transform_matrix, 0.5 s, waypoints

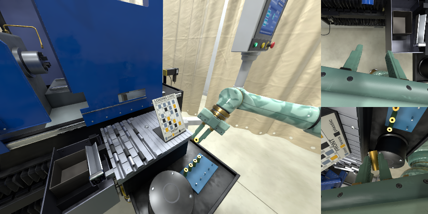R 480 -307 213, 6 59 -81, -77 -49 -42, 17. L 410 338 378, 50 1 -87, 0 -100 -1, 50. Base. Head -23 29. Camera 232 -36 543, 81 -34 -48, -39 -92 0
right matrix: 0.636 -0.769 0.064 0.480 -0.647 -0.485 0.588 -0.307 -0.421 -0.416 -0.806 0.213; gripper: 0.017
left matrix: 0.866 0.001 0.500 0.410 -0.002 -1.000 0.006 0.338 0.500 -0.006 -0.866 0.378; gripper: 0.050
base: 0.000 0.000 0.000
head: -0.399 0.499

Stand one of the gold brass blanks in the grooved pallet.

right matrix: 0.903 -0.400 0.157 0.520 -0.430 -0.827 0.362 -0.161 -0.015 -0.394 -0.919 0.233; gripper: 0.000
left matrix: 0.873 0.005 0.488 0.410 0.001 -1.000 0.008 0.338 0.488 -0.006 -0.873 0.378
